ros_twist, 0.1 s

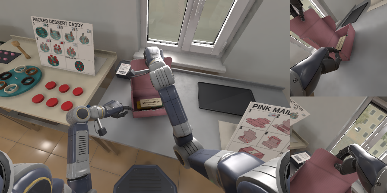R 599 -15 1047, 60 7 -80, 79 9 60, 0, tips 16 38 123, 26 52 124, 6 52 124, -10 40 59, -21 40 54. L 411 127 834, 15 -16 -98, -65 73 -22, 0, tips 33 -78 95, 29 -110 121, 6 -40 64, -10 -37 58, -22 -37 54. Base. Head 0 54. Camera 103 1 1431, 59 0 -81, 0 -100 0

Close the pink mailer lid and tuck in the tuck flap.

right_twist: {linear: {x: -0.045, y: -0.007, z: -0.012}, angular: {x: 0.06, y: -0.30, z: -0.01}}
right_gripper: {position: 0.000}
right_thumb: {thumb_x: 0.000, thumb_y: 0.000, thumb_z: 0.000}
right_index: {index_x: 0.000, index_y: 0.000, index_z: 0.000}
right_middle: {middle_x: 0.000, middle_y: 0.000, middle_z: 0.000}
right_ring: {ring_x: 0.001, ring_y: 0.009, ring_z: -0.011}
right_little: {little_x: 0.000, little_y: 0.000, little_z: 0.000}
left_twist: {linear: {x: 0.000, y: 0.000, z: 0.000}, angular: {x: 0.00, y: 0.00, z: 0.00}}
left_gripper: {position: 0.000}
left_thumb: {thumb_x: 0.000, thumb_y: 0.000, thumb_z: 0.000}
left_index: {index_x: 0.000, index_y: 0.000, index_z: 0.000}
left_middle: {middle_x: 0.000, middle_y: 0.000, middle_z: 0.000}
left_ring: {ring_x: 0.000, ring_y: 0.000, ring_z: 0.000}
left_little: {little_x: 0.000, little_y: 0.000, little_z: 0.000}
cmd_vel: {linear: {x: 0.000, y: 0.000}, angular: {z: 0.00}}
head: {pan: 0.00, tilt: 0.00}
